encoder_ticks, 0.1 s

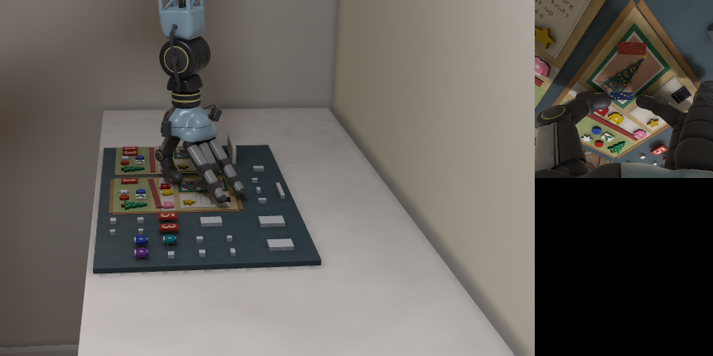R joints -27 78 -5 101 63 3 20, 575 209 873, 1 -2 -100, 55 -83 3, 38, tips 0 -32 158, 30 122 159, 0 29 161, -30 125 157. Torso joints 903. Camera 249 -1532 1542, 26 90 -34, 96 -27 3
1739,2932,1994,3194,2760,2087,2277,38,0,-32,158,30,122,159,0,29,161,-30,125,157,903

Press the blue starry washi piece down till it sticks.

1736,2932,1995,3194,2762,2086,2279,39,0,-32,158,30,125,157,0,30,160,-30,126,156,903
